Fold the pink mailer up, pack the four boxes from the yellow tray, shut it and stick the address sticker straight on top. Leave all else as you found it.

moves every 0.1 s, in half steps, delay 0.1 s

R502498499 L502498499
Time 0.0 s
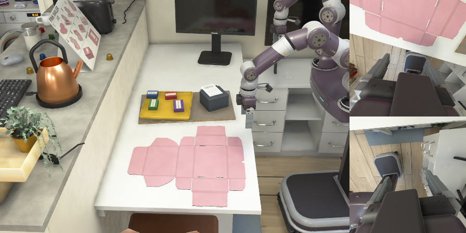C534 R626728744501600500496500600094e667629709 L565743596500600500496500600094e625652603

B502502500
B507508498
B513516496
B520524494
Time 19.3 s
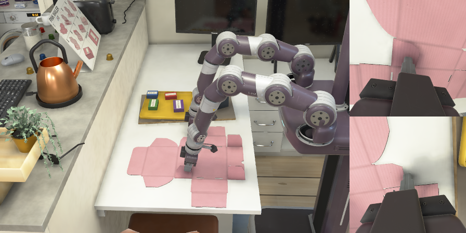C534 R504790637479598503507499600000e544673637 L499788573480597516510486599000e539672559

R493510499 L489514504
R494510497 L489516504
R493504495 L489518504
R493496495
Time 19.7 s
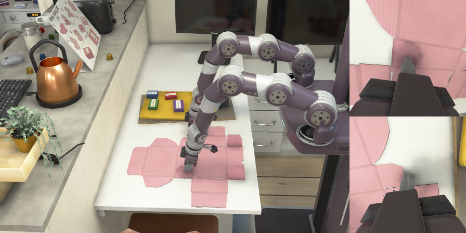C534 R504790637479598503507499600000e544673637 L499788573479597516510486598000e539672559

R494486494
R494478494
R494474490 L488518507
R496474484
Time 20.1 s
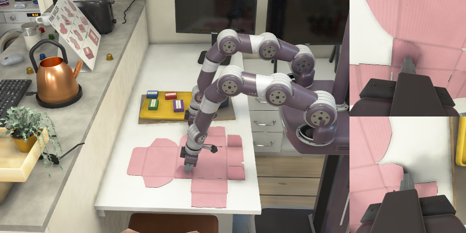C534 R504786636479598503507499600000e544670636 L499788572479597516510486598000e539672558

R496472477495500498500
R497474470493498499500
R495476464491498500500
R495482459490498499500
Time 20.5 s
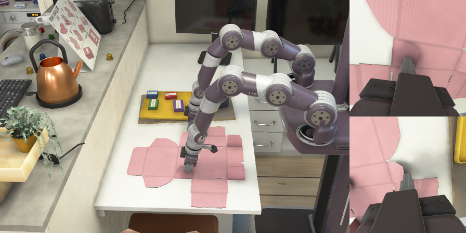C534 R504778631478598501507501600000e546664634 L499788572479597516510486598000e539672558

R494492453488498500500
R492502449487498501500
R492508449488498500500
R493520451490498499500
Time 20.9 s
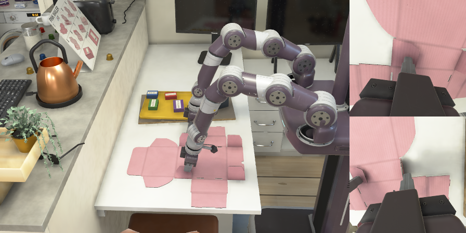C534 R504776621478597493505508600000e548662631 L499788572480597516510486598000e539672558

R492526454491498500500
R492528458
R491532464496498500500
R494538469
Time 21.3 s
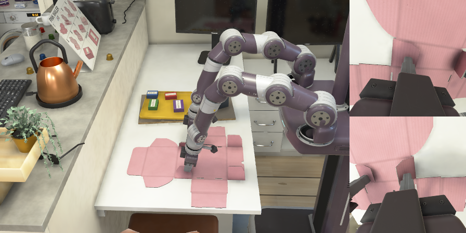C534 R503780611478597489504512599000e547666626 L499788572480597516510486598000e539672559

R495538480
R495534491
R496526500 L488498507496500498500
R497518502 L491468508494500497500
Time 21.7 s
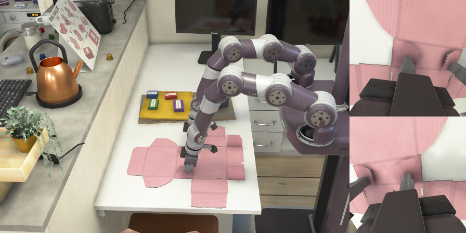C534 R502787607478597488504514599000e546672623 L499788572480597516510486598000e539672559

R498514504 L496436509489498501500
R499514503 L513420506487496505500
L538442511489496509500
R499516503 L565484514495498507500
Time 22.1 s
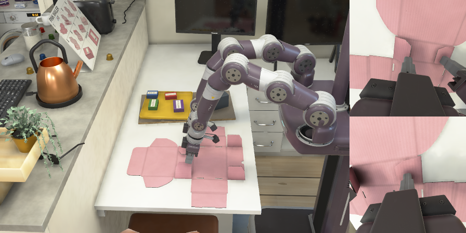C534 R502788607478597487504514599000e545673623 L502775572478597509509493599000e543661561

R500504504 L570512506504500507500
R500486504 L560516508512502505500
R498466505 L555514515520506503500
R495452507 L556516517522508502500
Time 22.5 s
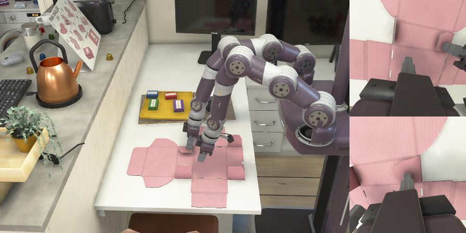C534 R502785608479597487504514599000e546672623 L516776574473595514510488599000e547655563

R480436514500500504500 L558522534525512500500
R458432519499500510500 L550526556527518499500
R430474531501500513500 L533528578523522501500
R418522542503500517500 L512528594519524505500
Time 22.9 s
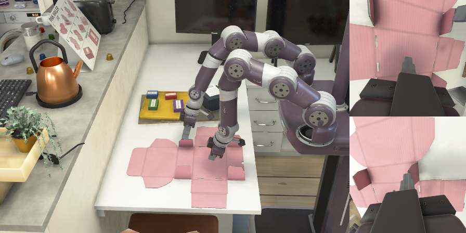C534 R496771610473596487503514599000e548662625 L527779582474591533520472594000e546658563

R443556549 L503528599517524509500
R473560545501502506500 L501524596517522509500
R491540528 L503520583514518508500
R497516511 L502516564511514507500
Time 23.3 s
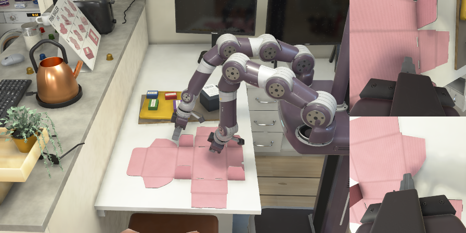C534 R486781619467594488503513599000e544672630 L528784602475585547536463586000e546667573

L499510535
hold
hold
R499506503
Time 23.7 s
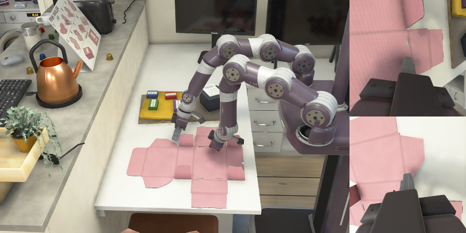C534 R486781619467594489503513599000e544674631 L529785608475582551541461582000e547670578

hold
L498506504
L497514511
R498506501 L495524516502502499500
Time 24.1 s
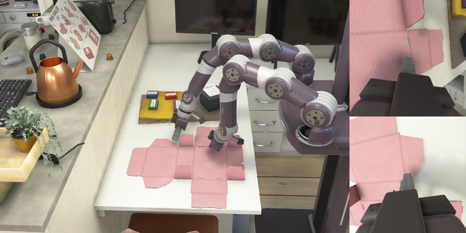C534 R486781619466594489503513599000e544674631 L528786608475582551541461582000e547671578

R502508496 L494526515
R507510492 L496520509500500500500
R508508493 L497518506
R513508499500498496500 L495518507
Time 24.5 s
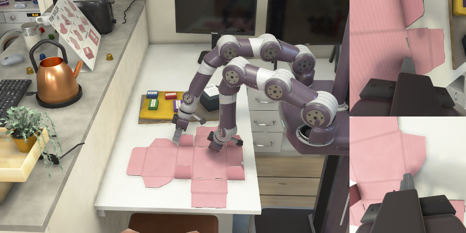C534 R487781618466593489503513599000e544674630 L528788610475582552542460582000e547674579

R519504501499498494500
R526498501498500492500
R530492499499500489500
R532490500499500487500
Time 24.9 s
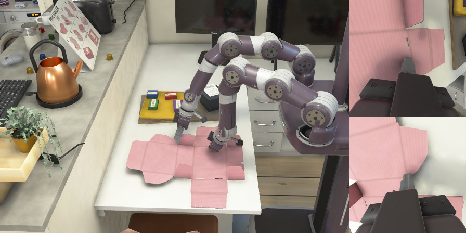C534 R489779617468594488503513599000e545671630 L528788610476582552542460582000e547674579

R536490498498500485500
R539490501497498483500
R544492500
R547494501
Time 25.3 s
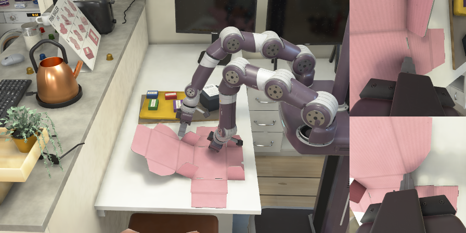C534 R494773617474596488503513599000e547665630 L528788610476582552542460582000e547674579

R550498499
R550502499
R553508500502500492500
R551512501504500491500
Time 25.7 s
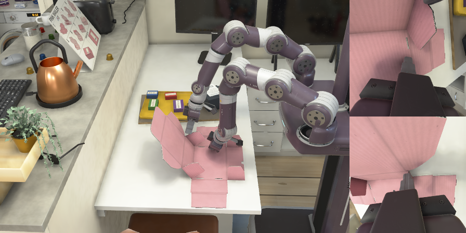C534 R504770616475596488503513599000e550658629 L528788610476582552542461582000e547674579

R550516499505500488500
R545518498506502490500
R537520500506502499500
R531512503508504507500
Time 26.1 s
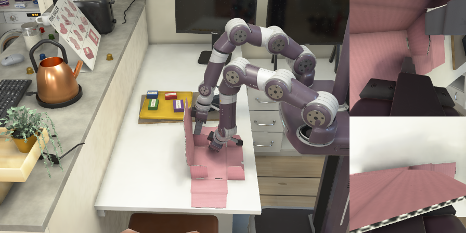C534 R513771615480598492505509599000e552655627 L528788610476582552542461582000e547674579

R535484510506502506500
R533460514 L496516505
R534468515 L497512502
R537492516 L496508500
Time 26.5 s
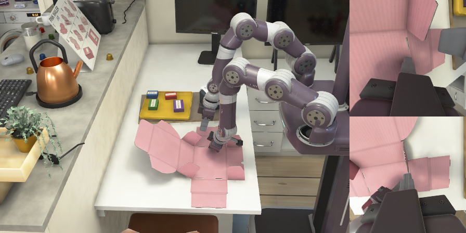C534 R520765616475597496505506600000e557649625 L528788610476582552542460582000e547674579

R538504515497500499500 L496504498
R540504514496500500500 L498500497
R540504514 L500498496
R540504514497500499500e547490501 L500494496e497490490
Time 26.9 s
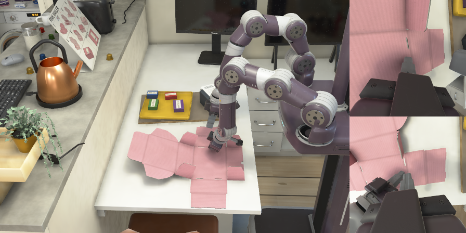C534 R528764619475597494505508600000e568648628 L528788610476582552542460582000e547673578

R564508507496498493500e550488499 L489494497501496493500e495488491
R598514499494498485500e558484497 L481500499501490481500e488490479
R619518488494498478500e545482486 L472504500502484471500e487492473
R623522474496500472500 L465502499501480465500
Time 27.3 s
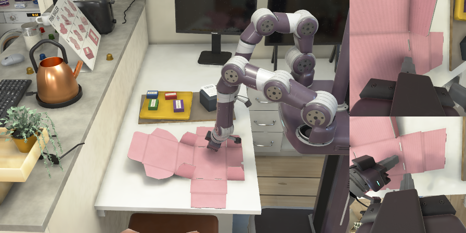C534 R544765619481598490505511599000e579647630 L526786609480583551534457583000e546671577

R617534468498500469500 L465502499498482469500
R607548469499500470500 L468502500499484473500
R574560481497500479500 L480504502499490482500
R535566494 L489502501
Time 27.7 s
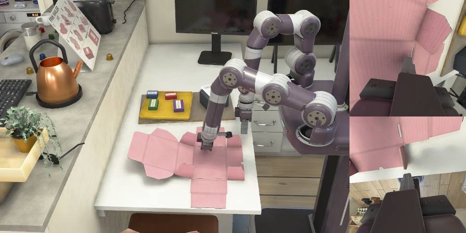C534 R568772613500599490507510599000e581648626 L520786608492586550513452586000e543672573

R508550502
hold
hold
hold
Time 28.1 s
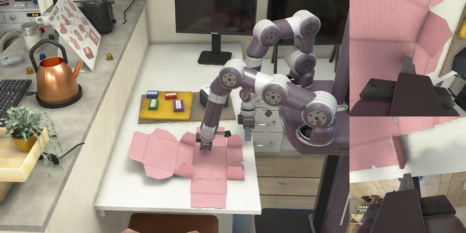C534 R570780612502599489507511599000e581657625 L520786608493587549512452587000e543672572

R498504501 L494514513
R497506502 L491524521
R486516499502500499500 L492526518
R475524496 L494522510
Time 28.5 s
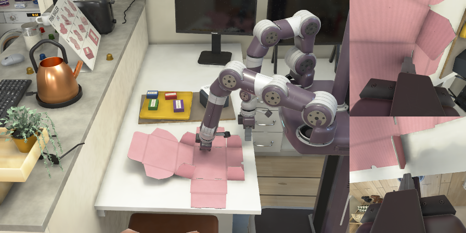C534 R570780612502599489507511599000e581657625 L519789610493587549512452587000e543675574

R475520496
R479508503 L497516506
R482496505
R481486504
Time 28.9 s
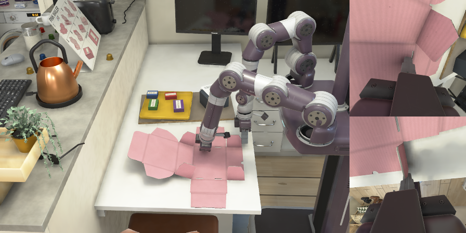C534 R566783611503599490507510599000e576660624 L519789610492586550512451587000e543676574

R476480502
R471478502 L497516506499502498500
R465478504
R462478506
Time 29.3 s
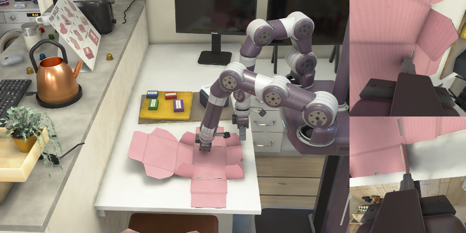C534 R563778611504599490507510599000e573656624 L519789610493587550513452587000e543676574

R455480505
R450484505
R447488505
R443494505
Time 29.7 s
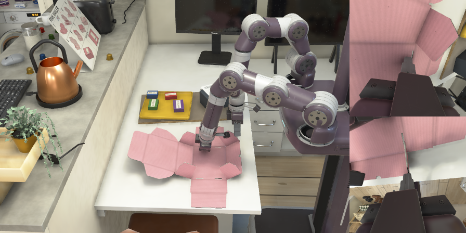C534 R557772612504599490508510599000e568651624 L519789610493587550513451586000e543676574

R440500504
R442506503
R446512503
R451516503 L497512502
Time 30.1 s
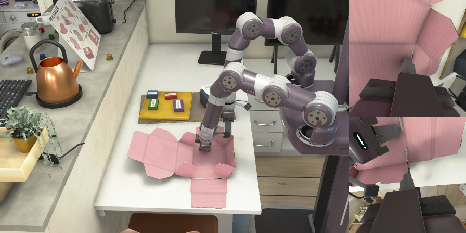C534 R547770613503599490507509599000e563649625 L519789610493587550513451587000e543676574

R458520503 L496490484
R467520503 L496464461497500502540
L501440437493498511540
R496512500 L511430422489496520540
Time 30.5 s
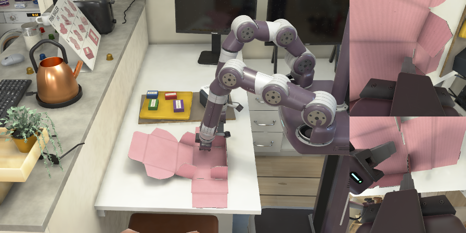C534 R539772614503599490507510599000e559652626 L519784605491587549513453587013e543672571

L518434414481494527540
L518444407472494532540
L502462402465490531524
L485482400462484526500
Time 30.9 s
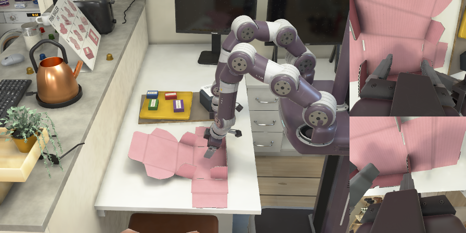C534 R539772613503599490507510599000e559652626 L523770586471589535517469593092e549654565

L475498399461482524500
L472512406463484523500
L474550434473488518500
L478586469484492509500
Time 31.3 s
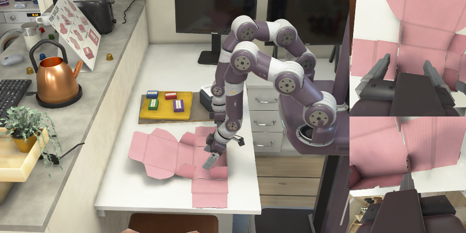C534 R539772613503599490507510599000e559652626 L519770566453588509510495599092e550651562

L485592490
L488572500
L494548501498500501500
R497506499 L497530502
